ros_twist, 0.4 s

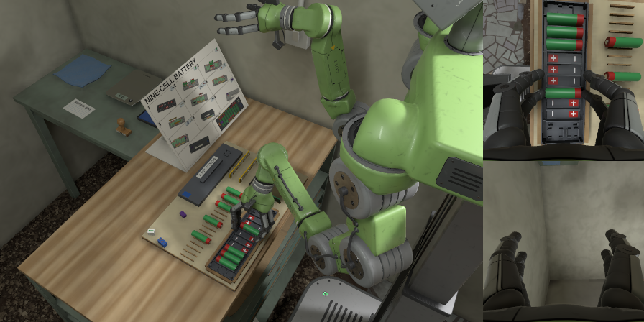R 612 -182 549, 98 0 -18, 0 100 0, 126, tips 18 -74 147, 18 74 147, -18 74 147, -18 -74 147. L 392 115 48, 4 42 -90, 100 0 5, 59, tips 18 38 147, 18 -37 147, -18 -38 147, -18 39 147. Base. Camera 51 703 1120, 35 -57 -75, -85 -52 0

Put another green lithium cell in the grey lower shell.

right_twist: {linear: {x: 0.000, y: 0.000, z: 0.000}, angular: {x: 0.00, y: 0.00, z: 0.00}}
right_gripper: {position: 0.126}
right_thumb: {thumb_x: 0.000, thumb_y: 0.000, thumb_z: 0.000}
right_index: {index_x: 0.000, index_y: 0.000, index_z: 0.000}
right_middle: {middle_x: 0.000, middle_y: 0.000, middle_z: 0.000}
right_ring: {ring_x: 0.000, ring_y: 0.000, ring_z: 0.000}
left_twist: {linear: {x: 0.004, y: -0.001, z: -0.004}, angular: {x: -0.01, y: 0.07, z: 0.00}}
left_gripper: {position: 0.072}
left_thumb: {thumb_x: 0.000, thumb_y: 0.002, thumb_z: 0.000}
left_index: {index_x: 0.000, index_y: -0.002, index_z: 0.000}
left_middle: {middle_x: 0.000, middle_y: -0.013, middle_z: 0.001}
left_ring: {ring_x: 0.000, ring_y: 0.013, ring_z: -0.002}
cmd_vel: {linear: {x: 0.000, y: 0.000}, angular: {z: 0.000}}
